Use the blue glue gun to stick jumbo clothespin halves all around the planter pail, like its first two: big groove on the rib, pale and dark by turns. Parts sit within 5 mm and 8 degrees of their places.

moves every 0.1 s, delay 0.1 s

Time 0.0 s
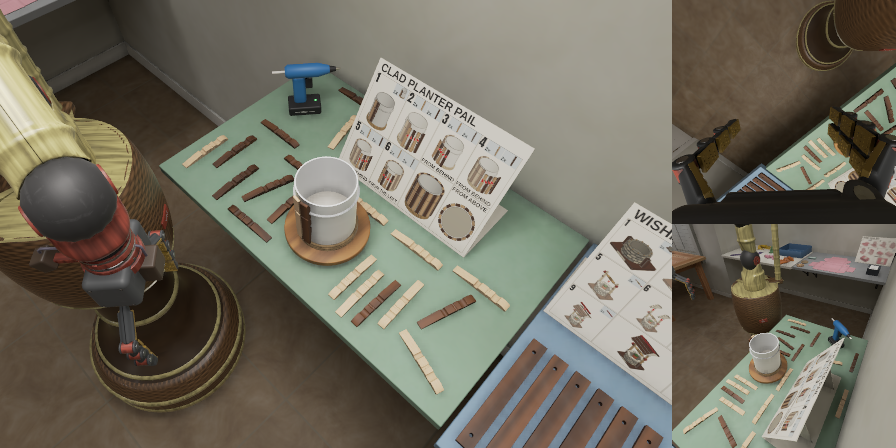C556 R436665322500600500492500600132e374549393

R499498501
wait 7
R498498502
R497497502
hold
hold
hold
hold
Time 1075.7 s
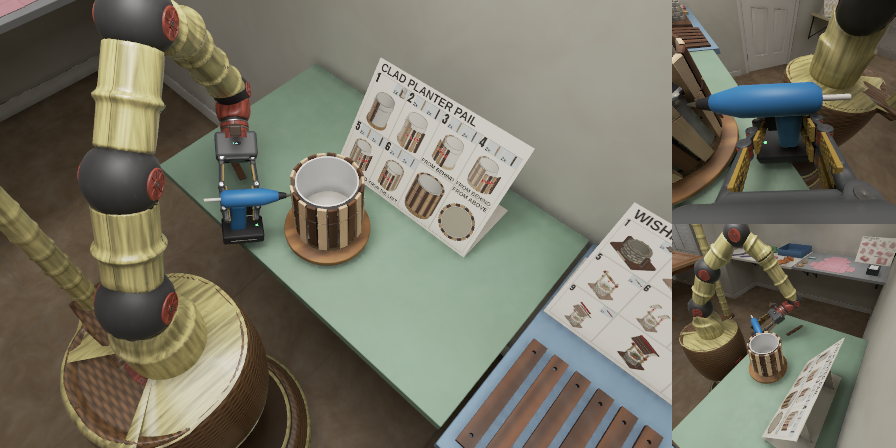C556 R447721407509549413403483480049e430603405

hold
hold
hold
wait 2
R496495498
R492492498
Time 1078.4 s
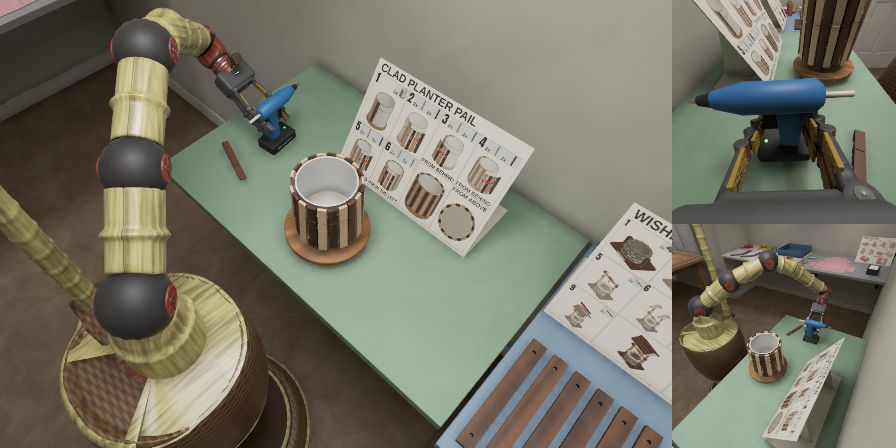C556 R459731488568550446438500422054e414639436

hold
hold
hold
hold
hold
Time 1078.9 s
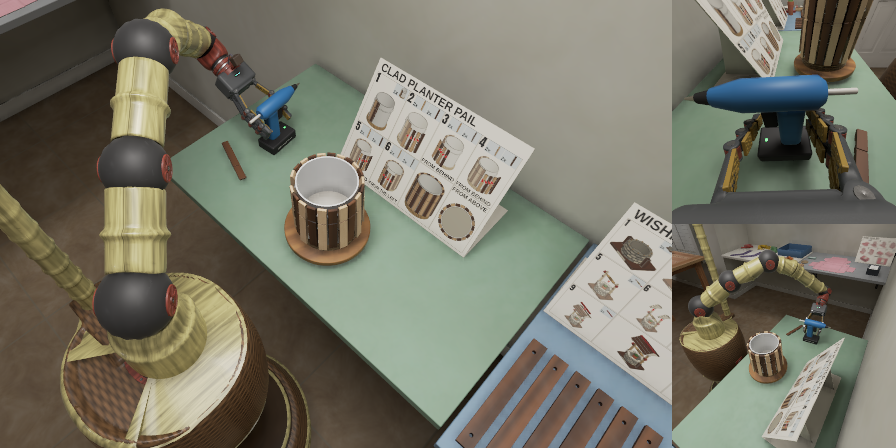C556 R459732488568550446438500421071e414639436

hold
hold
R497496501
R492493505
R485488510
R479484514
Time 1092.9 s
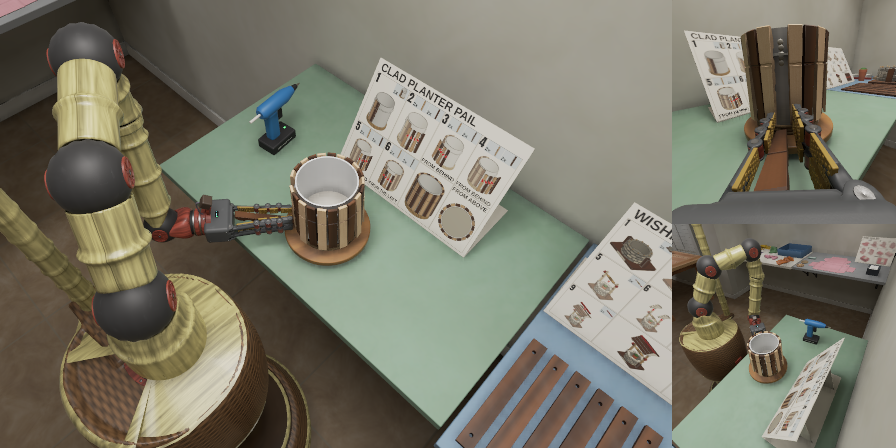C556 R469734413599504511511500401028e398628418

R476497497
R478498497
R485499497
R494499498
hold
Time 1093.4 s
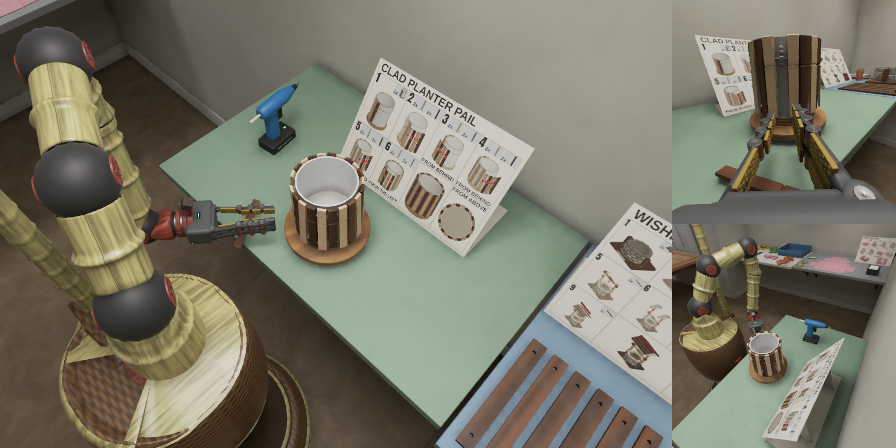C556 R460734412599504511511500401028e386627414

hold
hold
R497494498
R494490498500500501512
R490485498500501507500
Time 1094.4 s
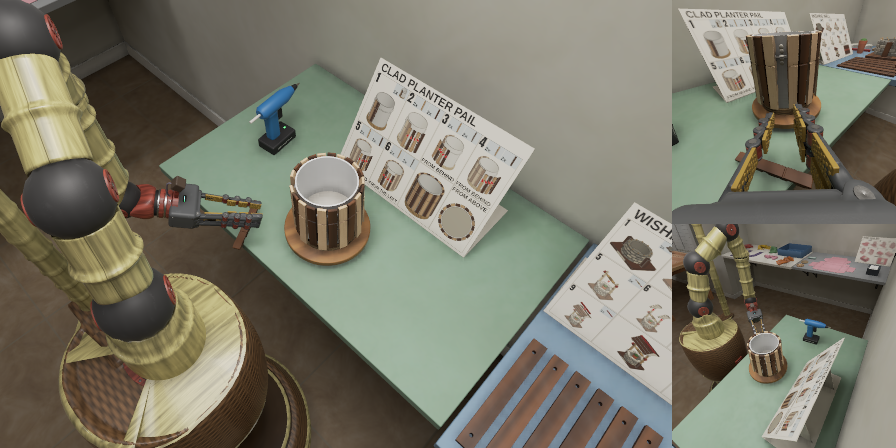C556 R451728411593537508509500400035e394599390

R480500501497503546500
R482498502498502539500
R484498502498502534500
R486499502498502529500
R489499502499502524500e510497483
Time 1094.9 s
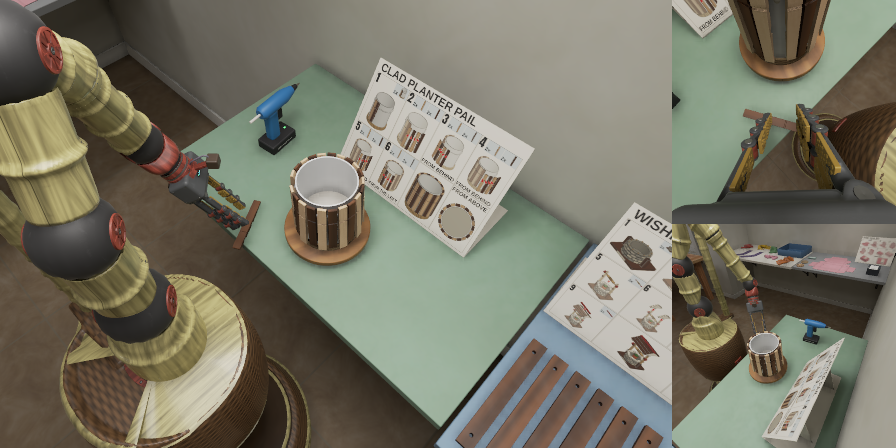C556 R443728412550587502505500400040e415579354

R493498501500501517500e506500490
R497498500e503501496
R499498499500500503500e501500501
Re500501503
hold
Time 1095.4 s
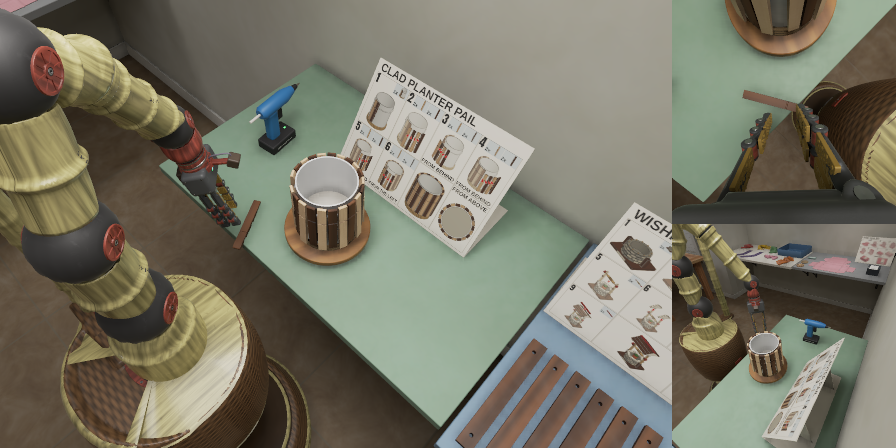C556 R439728413521598501504500400040e418578349

hold
R501500499500507500500
R502501499500515501500
R503503499501526503500
R504505499501536504500
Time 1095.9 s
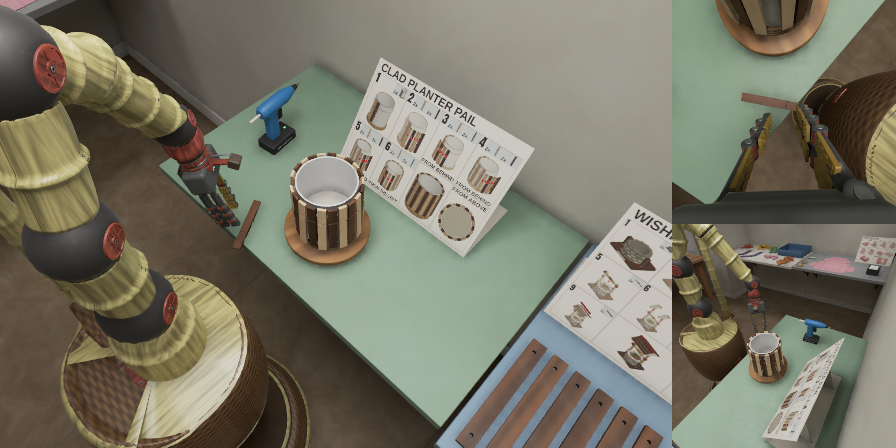C556 R439728413520598499497500400040e418578351

R504507499502543504500
R504507500503546504500
R504506500504547504500
R504506500504546504500
R505506500505546503500
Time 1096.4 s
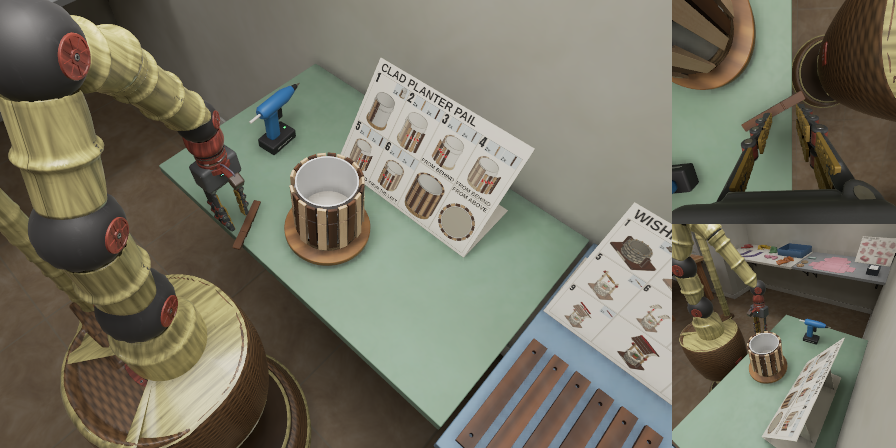C556 R441733414508599492426500432040e422580358

R505507501505546501500
R504506500505544500500
R503506500504541500500
R503504500504532500500
R503502500503521500500
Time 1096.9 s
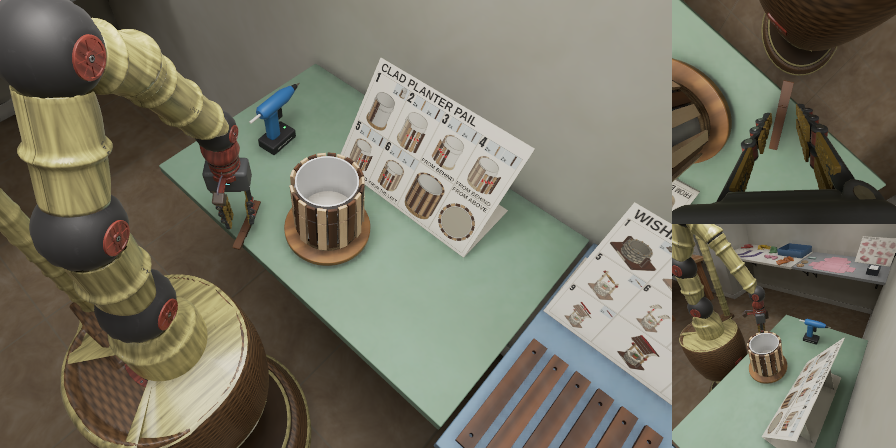C556 R443737414500600497400500507040e425581360

R502499499502510500500
hold
hold
hold
R500504499500500500490
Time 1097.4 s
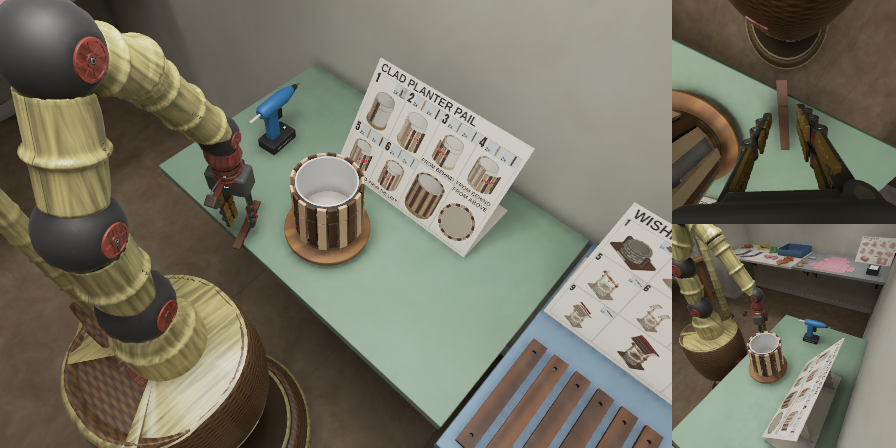C556 R444737415500600500404500526040e425581360

R501509498
R501515498e506508515
R502516498
R501513498
R500508499
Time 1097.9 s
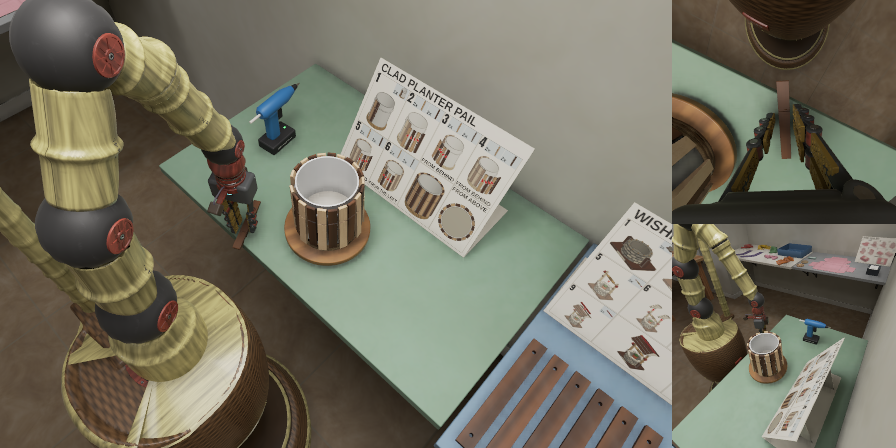C556 R445744415500600500404500527030e427584365

hold
hold
hold
R501499499500500500484
R501499499
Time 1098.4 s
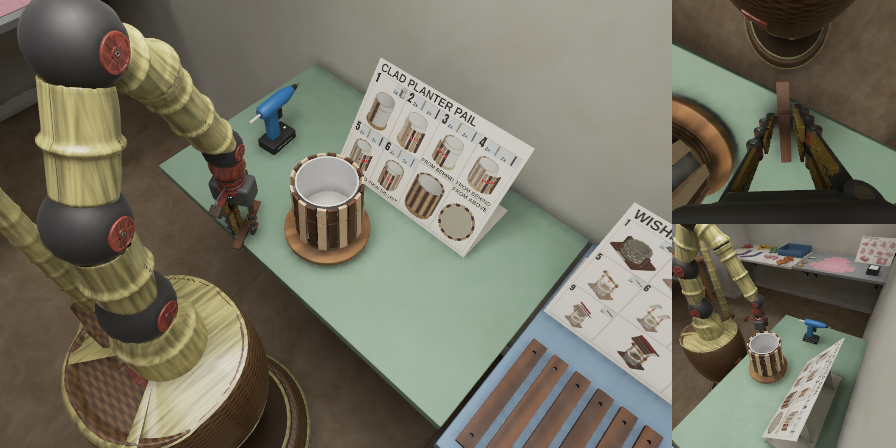C556 R445746414500600500404500527030e428585368

hold
hold
hold
hold
hold
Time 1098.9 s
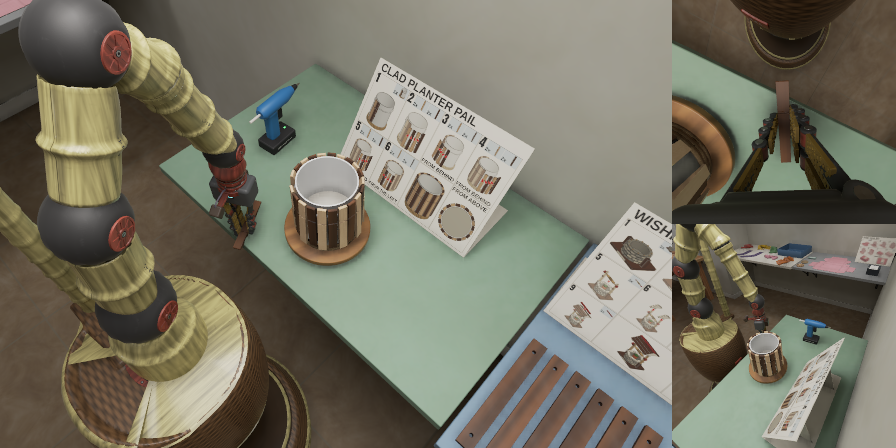C556 R445746415500600500404500527018e428585368

hold
R499492499
R498484499500499500500
R492474502500496500500
R484468507500492500500
R473466514500486500500
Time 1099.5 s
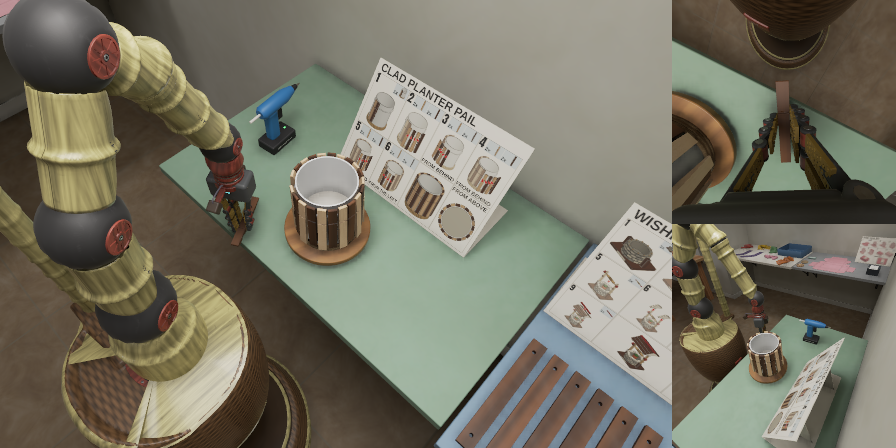C556 R444742415500600500403500525018e425583362

R465470520500481500500
R465477529500477501500
R470483537500476501500
R478490546500475502500
R484497552500474501500
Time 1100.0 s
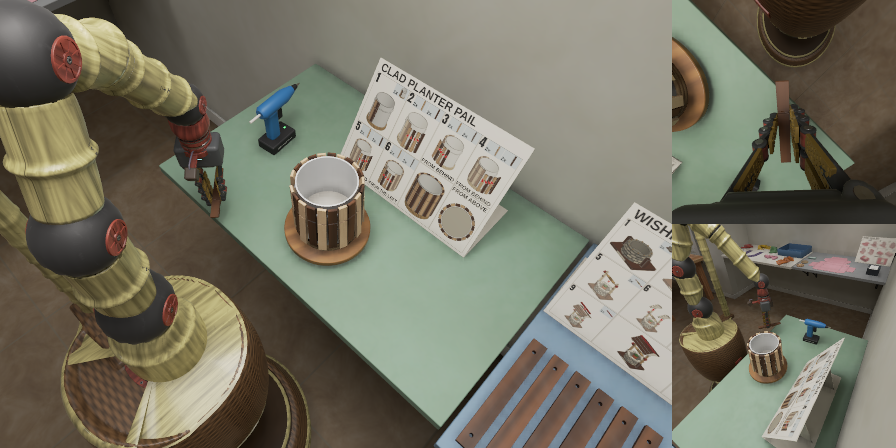C556 R429728425501600500400501495018e419580358

R492504553500477501500
R500508552501482501500
R511515547501489501500
R519521543501495500500
R521526534
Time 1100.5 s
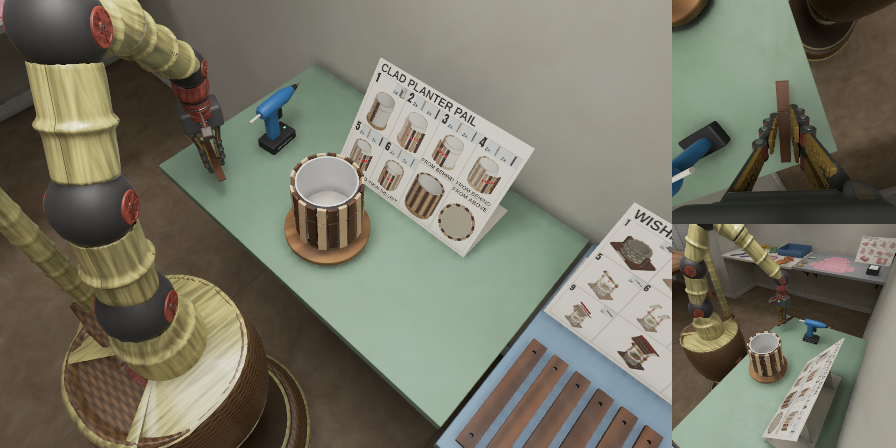C556 R425730455500600499410499456018e420587380

R518528526
R510526514
R504522504
R501513500
R501507499501500500514
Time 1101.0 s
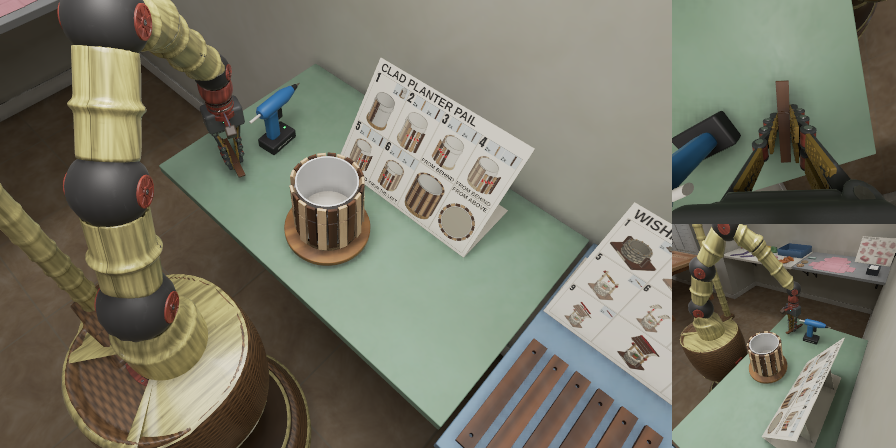C556 R432744467500600499411500455018e424597396

hold
R500500498
hold
hold
hold
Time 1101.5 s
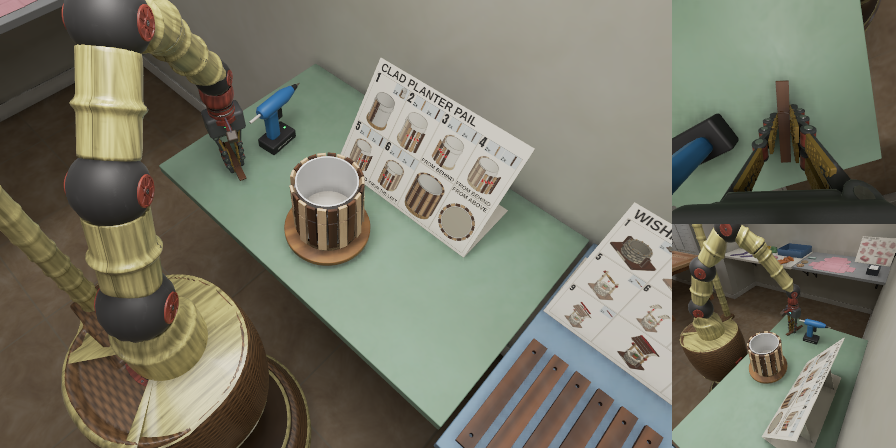C556 R433746467500600500411500455020e424598398

hold
hold
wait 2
R500491499
R500483499500499500540
R496472502498496499540
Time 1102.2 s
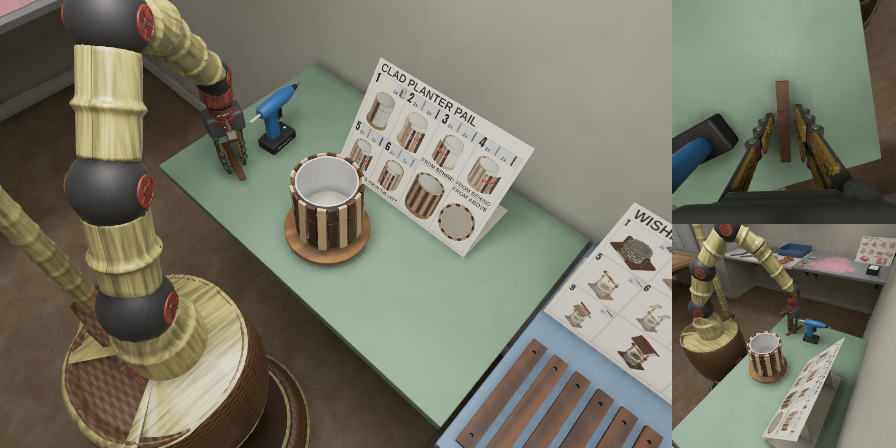C556 R433745467500600500411500455032e424597397

R492466505495492497540
R489464513490487493540
R489468521484483489540
R499475530478484484538
R511481536475487479500
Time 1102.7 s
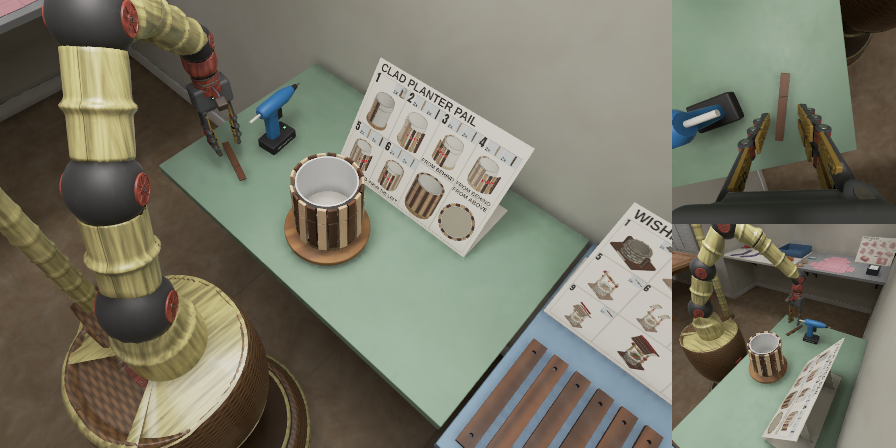C556 R429729472510599487420500440050e419597398

R519486537476490477500
R522487536477492477500
R523487534478492476500
R522488534480492476500
R518490529483493478500
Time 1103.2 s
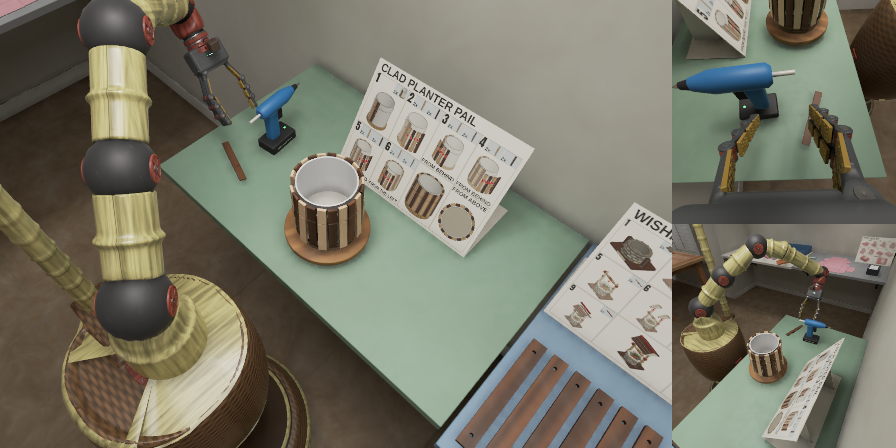C556 R436722489545578456431499428080e410624427

R513492520488495483500
R507494510493496489500
R504496503
R501498499499499498500
hold
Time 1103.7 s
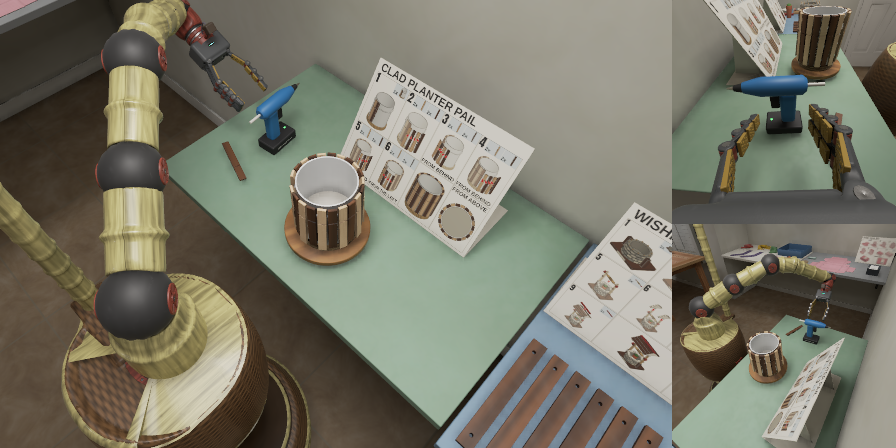C556 R443719501567551446438500422080e406646439

hold
R504501496
R508503492
R516508486500499500500
R521512482500498500500
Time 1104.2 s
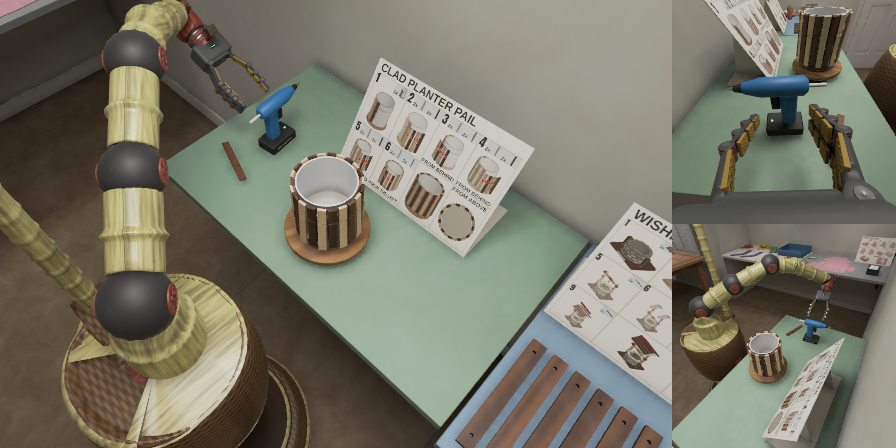C556 R445720500568550446438500421080e407645439

R524515480
R523515480
R522513482
R518511485
R512507489
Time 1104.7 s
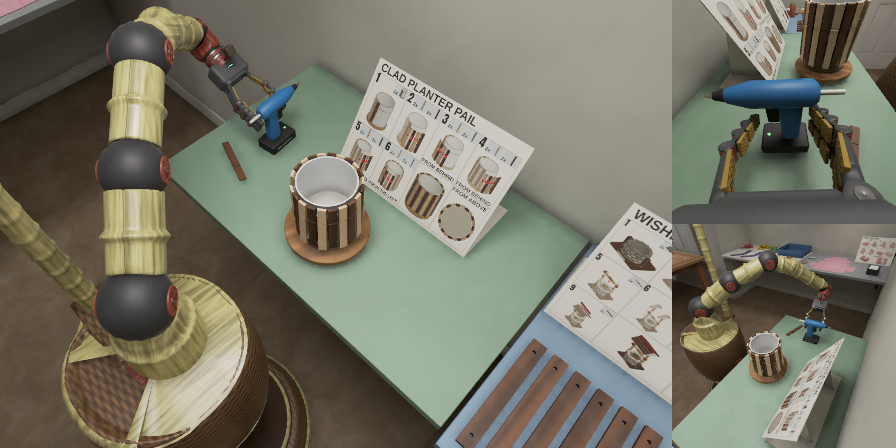C556 R457728491569550447439500420080e412639436

R507503493
R503500496
hold
hold
R500498498501499500482
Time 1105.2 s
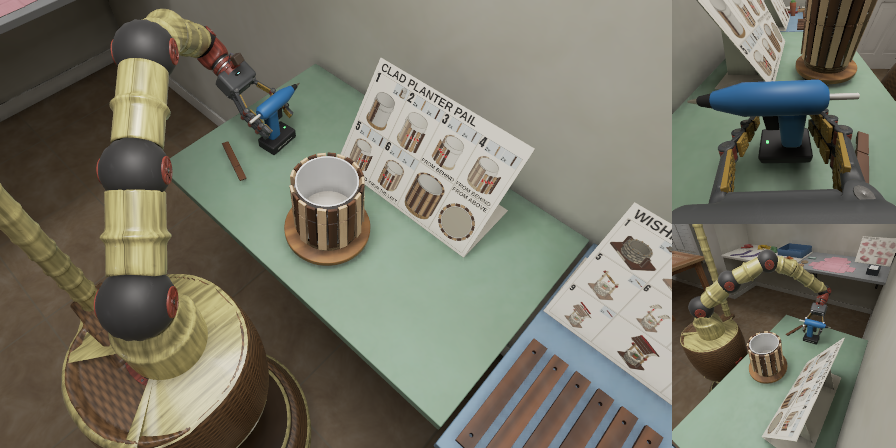C556 R460731488569550447439500420080e414638436

hold
R500498499500500500500
R500498499
hold
hold
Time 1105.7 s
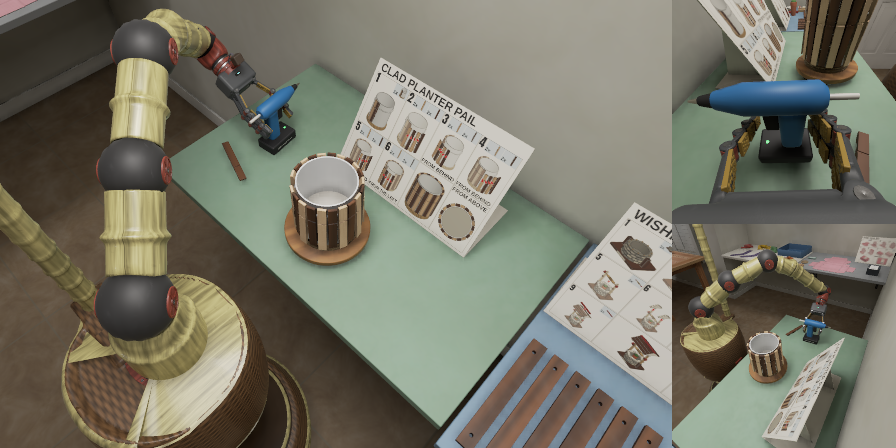C556 R460731488569550448440500420075e414638435

hold
hold
R500498499500500500491
hold
hold
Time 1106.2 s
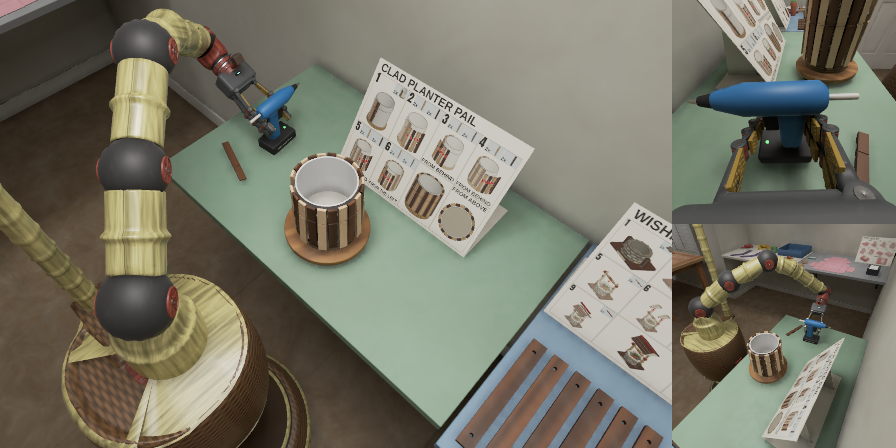C556 R460731488569550448440500420056e414638435

R500498498
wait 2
R500494498
R499489497
R498483491500502500500
R496480482500504500500
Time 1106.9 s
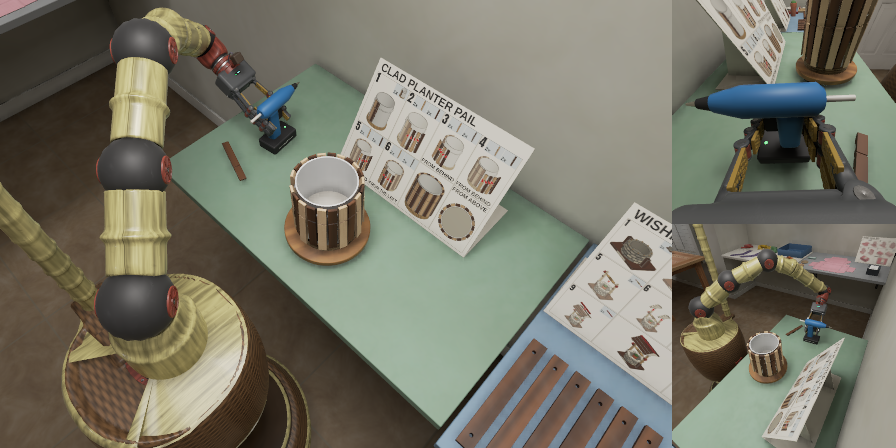C556 R460729488569550448440499420053e414637435

R493481468499508501500
R490484456498511502500
R488488449498512502500
R487490448498513502500
R487490448498514502500
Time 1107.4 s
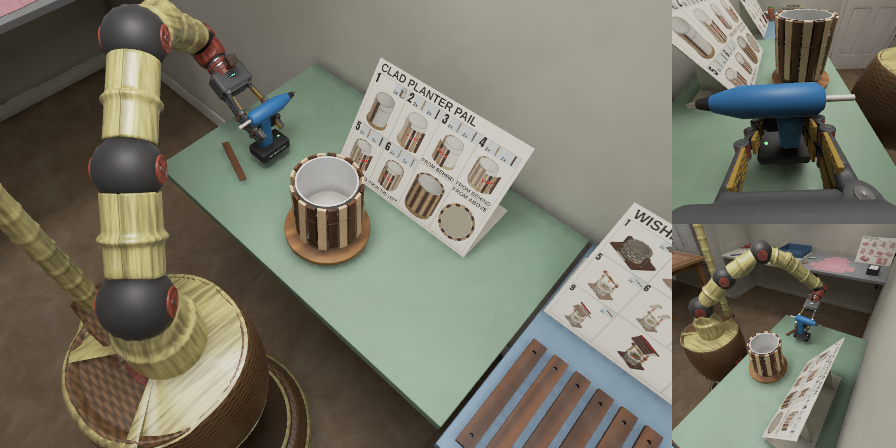C556 R456722471560550438429497429053e416626427

R488490447497514503500
R488490447497514503500
R487490447498514503500
R487490447498514503500
R487489447498514503500
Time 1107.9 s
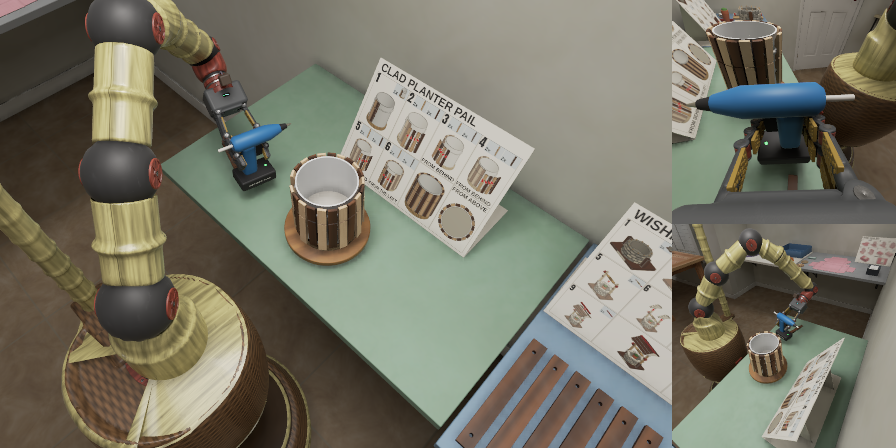C556 R450718444541550424415491448053e419614417

R487490447498514503500
R487490448498514503500
R488490449499513503500
R489491453499512503500
R491492464499510502500
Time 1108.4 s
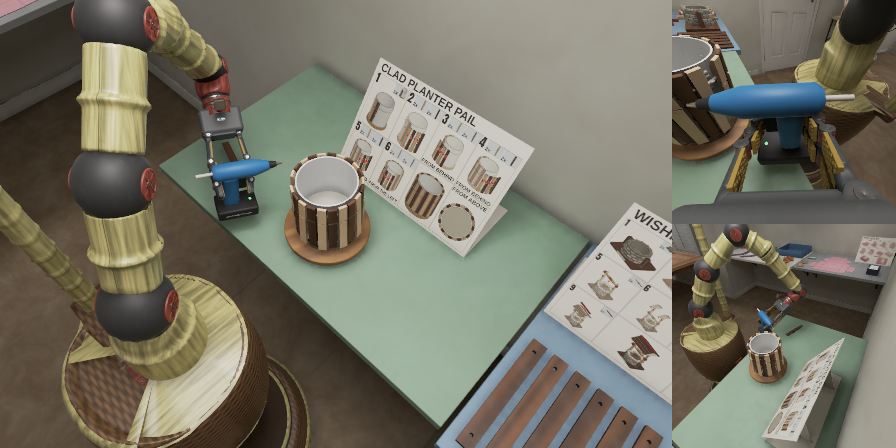C556 R443715419522549416407486467053e423602404

R494494477499507501500
R497497489
hold
hold
hold
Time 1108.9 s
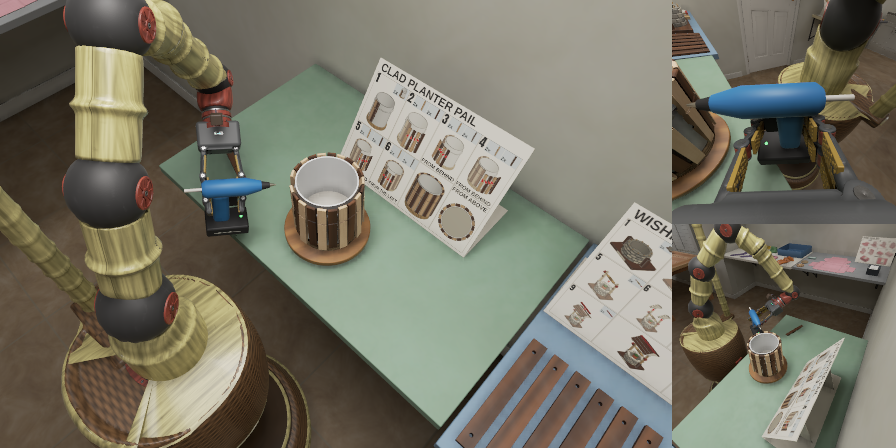C556 R440713406511549414404483479053e424599398

R504498498
R508499498500500501500
R513501498
R516502498
R514502498
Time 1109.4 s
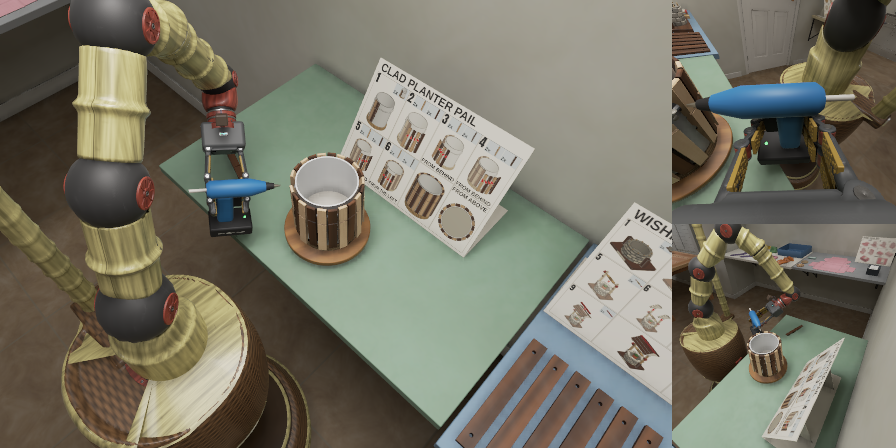C556 R442713406510549413404482479053e426599398

R510501498
R505499498
hold
hold
R500498499500500500495
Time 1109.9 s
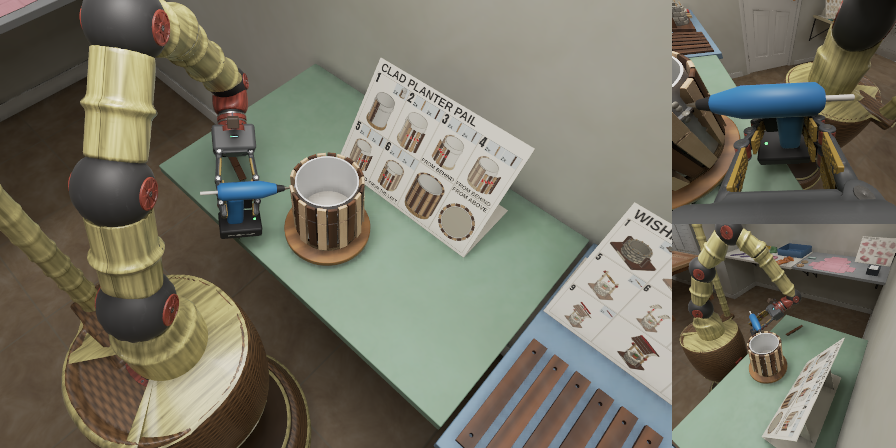C556 R448714405510549413404482479053e428600399

hold
hold
hold
hold
hold
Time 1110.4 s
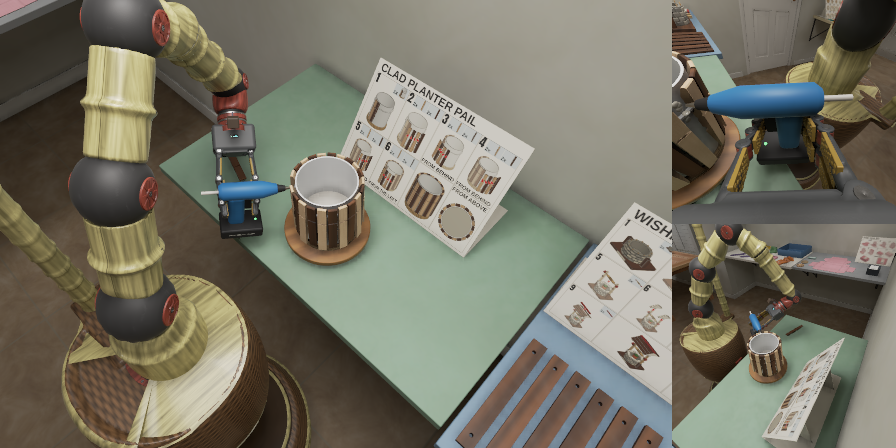C556 R448714406510549413404482479049e428600399

hold
R500501499
R500505499
R500508499
R500509499
R500509498
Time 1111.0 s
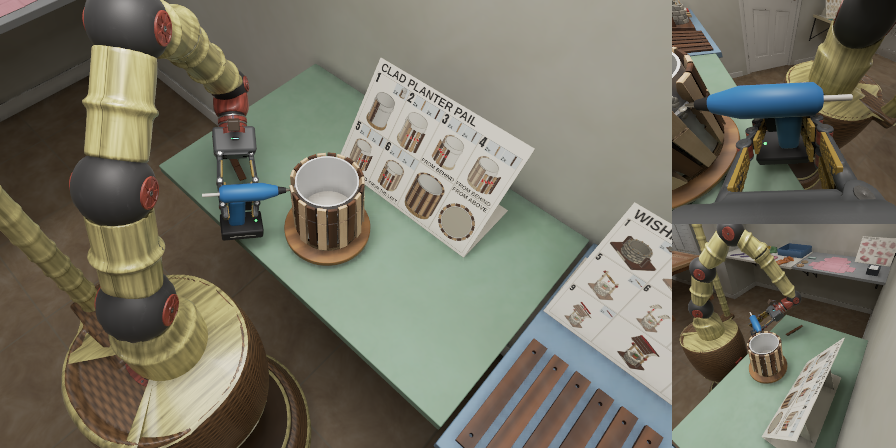C556 R448717406510549413404482479049e429601400

R500509498
R500507499
R500506499501500500504
R500503499
R500500498
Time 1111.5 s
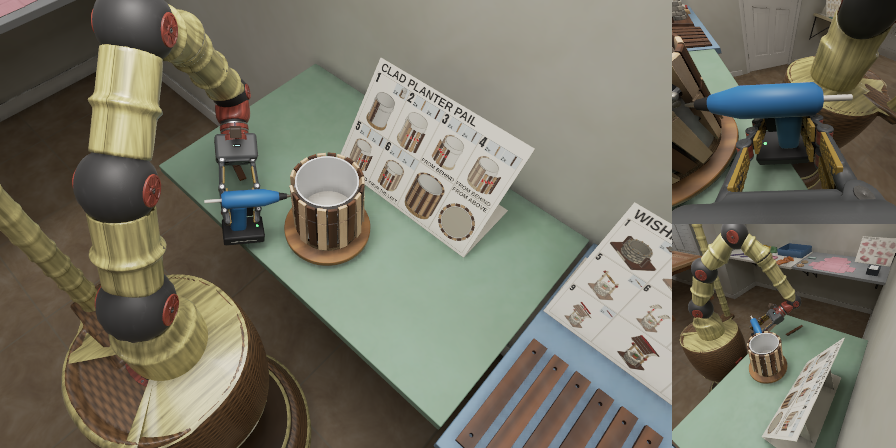C556 R448722406510549413404482479049e429604403

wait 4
R500498499
hold
hold
R496495498
R492492498
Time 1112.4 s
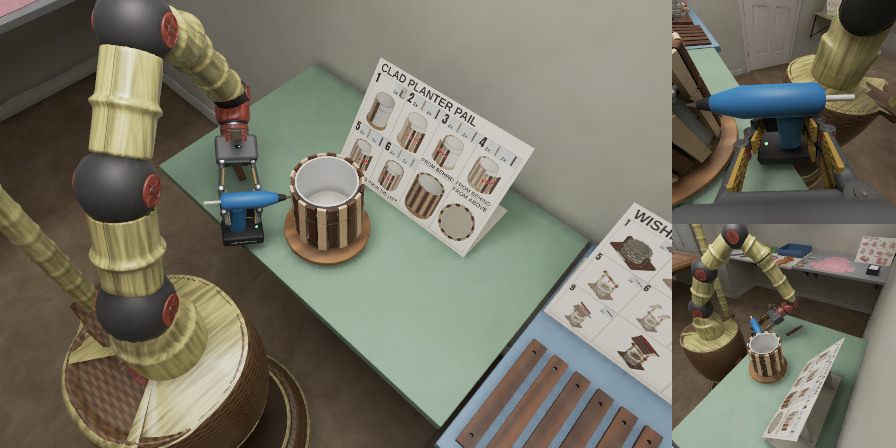C556 R448723405510549414404482479053e429604404

R489489504500498499500
R490489514500496499500
R496493532500492498500
R505499548501488497500
R511503559501486497500
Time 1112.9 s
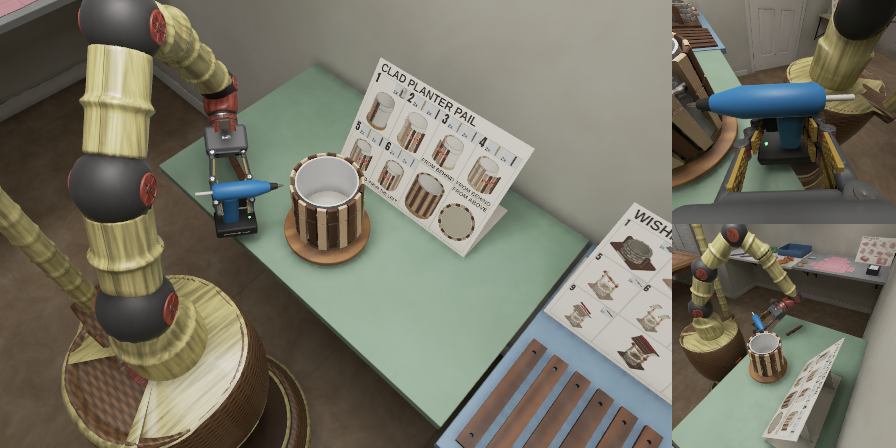C556 R444719412516549415405484473054e425604405

R514504563502485497500
R515504564502484496500
R514504564502484496500
R514505564503484497500
R514505564503484497500
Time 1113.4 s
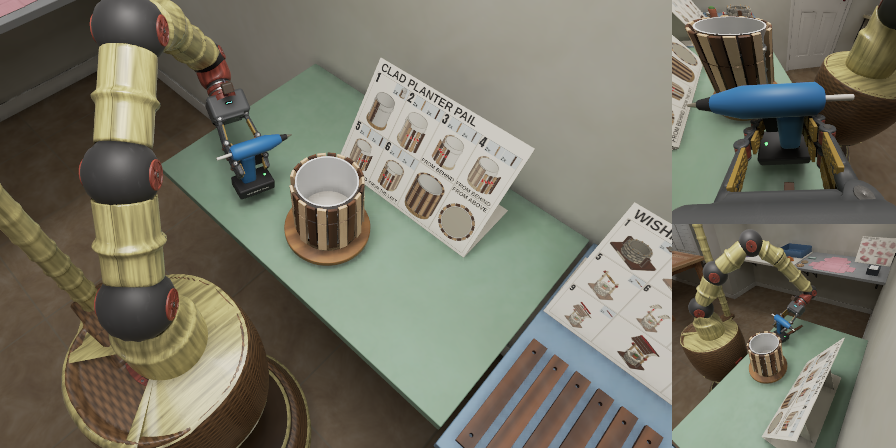C556 R450721442538549422413490451054e419617420

R515504564503483496500
R514504563503483497500
R513505558504485497500
R511507549503487498500
R508511532502491498500
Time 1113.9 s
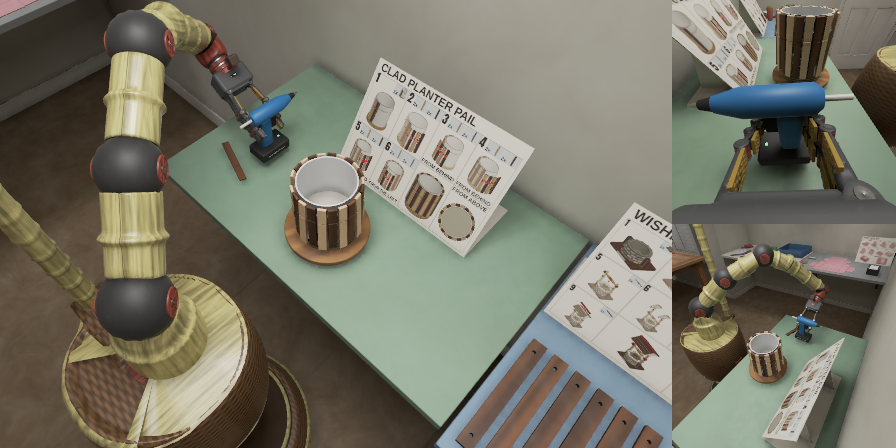C556 R457725479562550439431497427054e415632432

R504513516502494499500
R502511505
R501506500501499500526
hold
R501502499
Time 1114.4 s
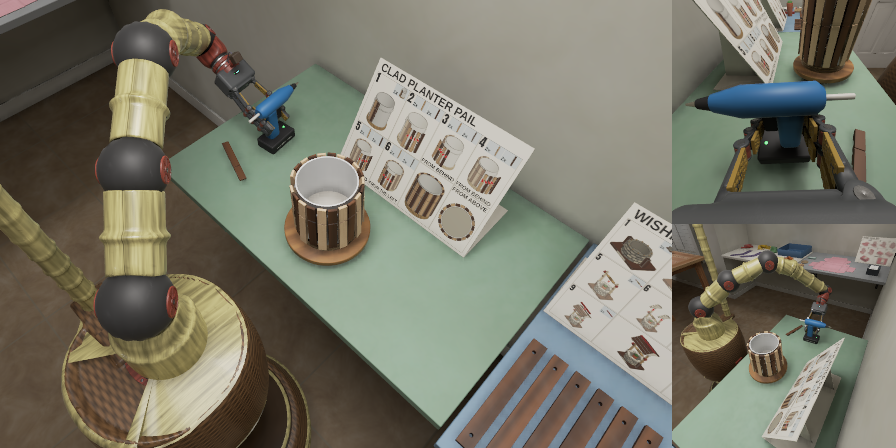C556 R459730488568550446438500422054e414640436

hold
hold
hold
hold
hold
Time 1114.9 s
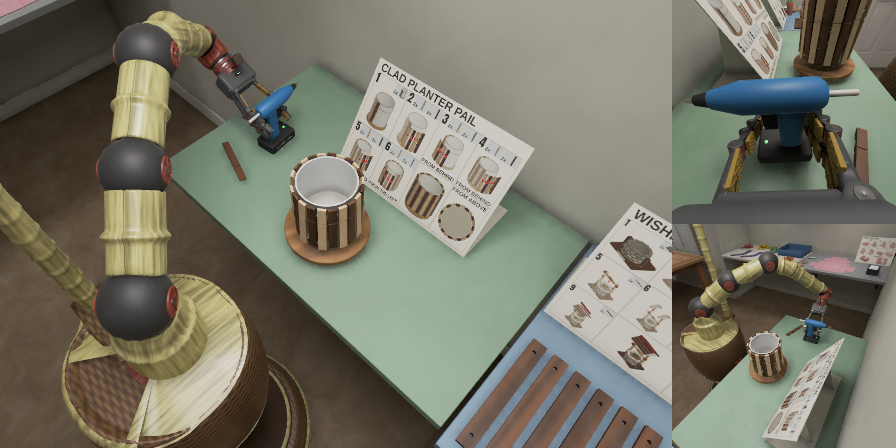C556 R459732488568550446438500422068e414640436

hold
hold
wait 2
R497496501
R492493504
R485488510
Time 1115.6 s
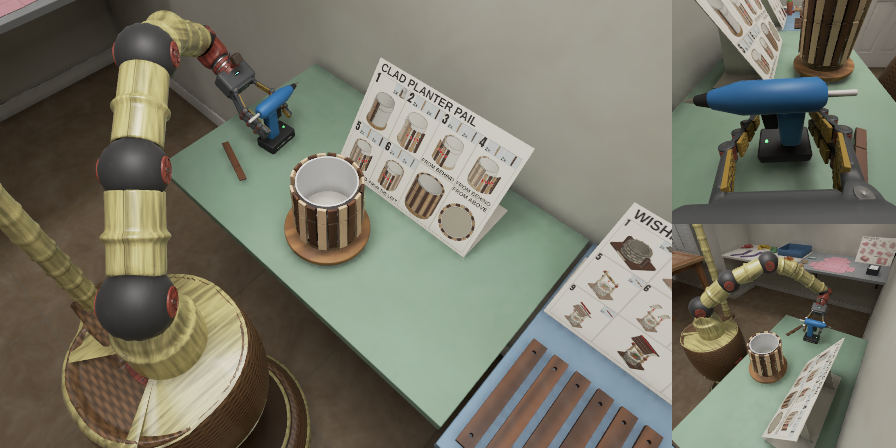C556 R459731489568550446438500422080e414640436

R479485515
R474481519
R470480518502501502460
R468485510507505508460
R469492499514509515460
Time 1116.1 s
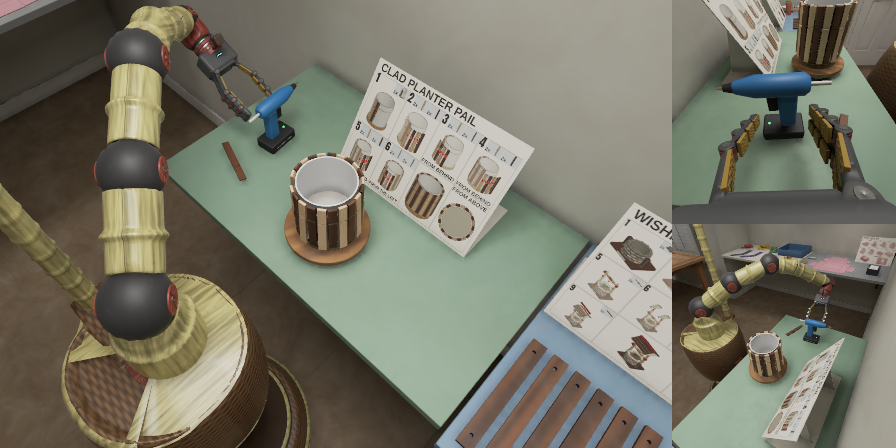C556 R446723498566553446437500422080e409644438

R473501487521512521500
R476508477526515525461
R477512473529516526500
R477512475530516525500
R478513477529516522500e518448450
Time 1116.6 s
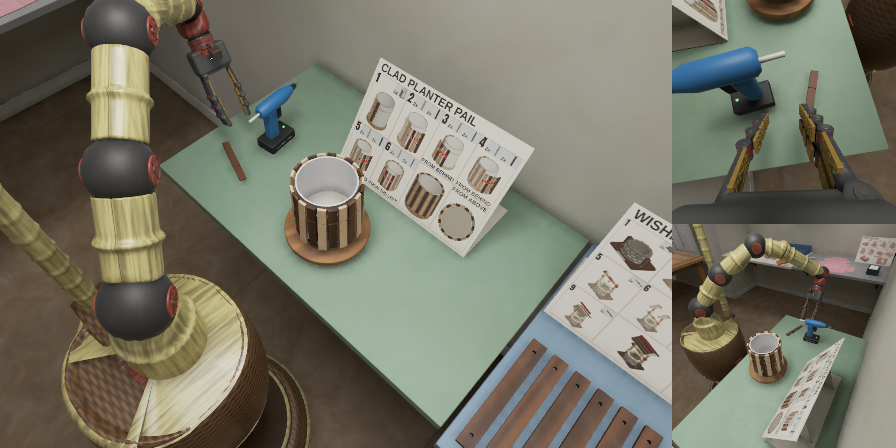C556 R432727490528590466421502439045e414619423

R482518480525514518500e514463460
R487521484520510513500e510478473
R493520490511506508500e506494490
R498513495e504502501
R500507497e502504505
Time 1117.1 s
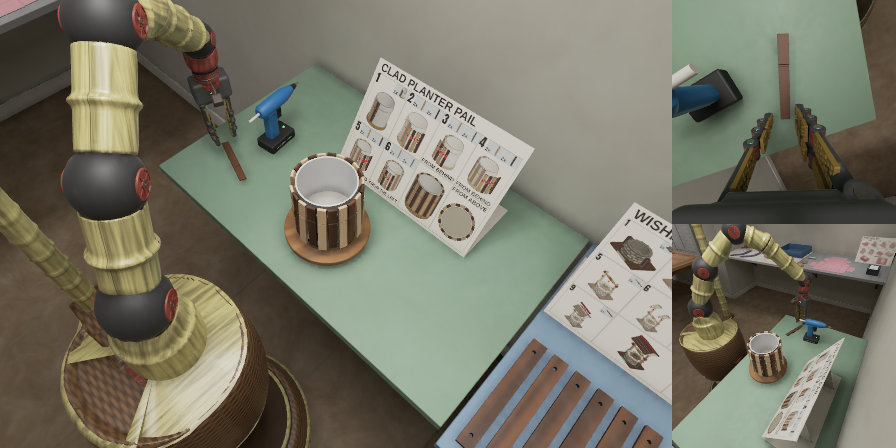C556 R425737483503600496411500455036e419602404

Re501503503
R500498498501500500500
hold
hold
R500502498500500500496
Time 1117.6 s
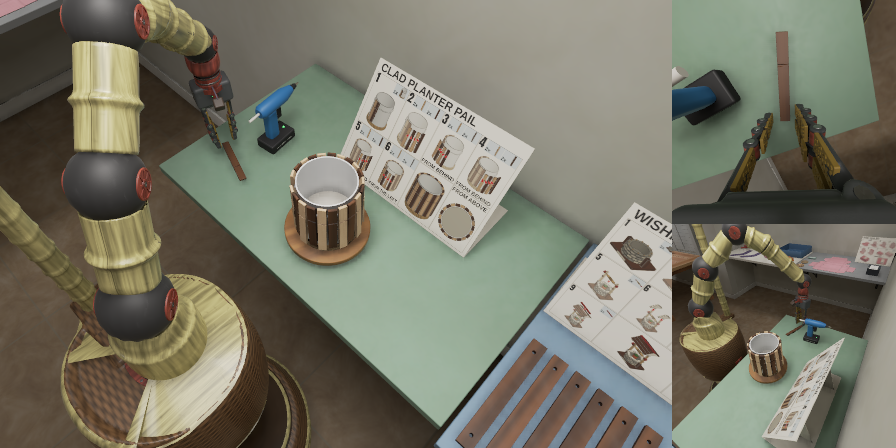C556 R425738483502600496411500455036e420602404

R500507498
R500511498
R500511498
R501509498
R501505498
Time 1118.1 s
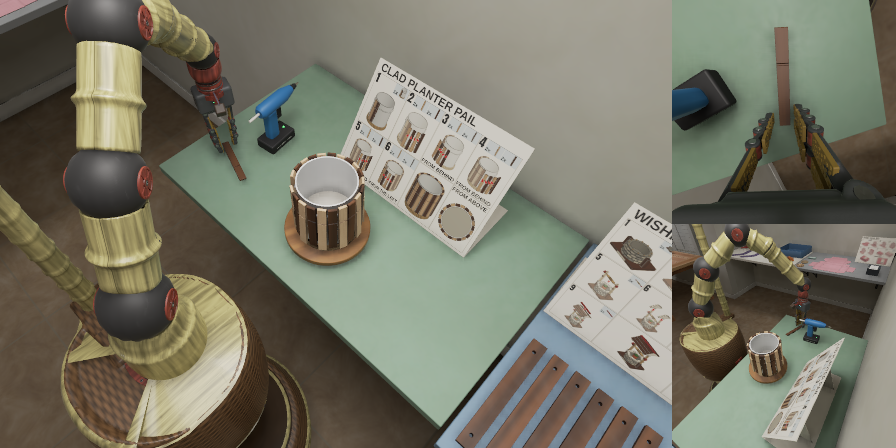C556 R425743483502600496411500455032e420604406

R500502498
hold
hold
R500498499500500500484
hold
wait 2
